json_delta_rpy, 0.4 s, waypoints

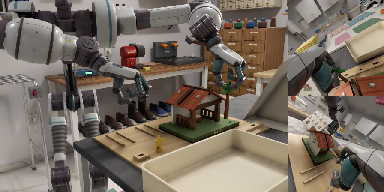R 590 218 134, 14 22 -97, 54 80 26, 14, tips 24 34 133, 26 83 135, 9 54 93. L 655 552 167, 6 2 -100, -87 -49 -7, 0, tips 24 -43 133, 27 -68 135, 9 -56 78. Camera 1518 11 396, -94 24 -24, 26 97 -3

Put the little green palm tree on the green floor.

{"right": {"position": {"x": 0.8, "y": -0.8, "z": -0.3}, "rotation": {"roll": -0.2, "pitch": 0.0, "yaw": -0.1}, "thumb": {"thumb_x": -0.3, "thumb_y": -0.4, "thumb_z": -0.2}, "index": {"index_x": 0.6, "index_y": -0.6, "index_z": -0.1}, "middle": {"middle_x": 0.0, "middle_y": 0.0, "middle_z": -0.7}}, "left": {"position": {"x": -39.7, "y": 35.6, "z": -18.6}, "rotation": {"roll": 0.5, "pitch": 0.2, "yaw": 0.0}, "thumb": {"thumb_x": 0.8, "thumb_y": -6.2, "thumb_z": -2.7}, "index": {"index_x": 1.0, "index_y": 6.0, "index_z": -3.3}, "middle": {"middle_x": 0.0, "middle_y": -0.2, "middle_z": -0.2}}}
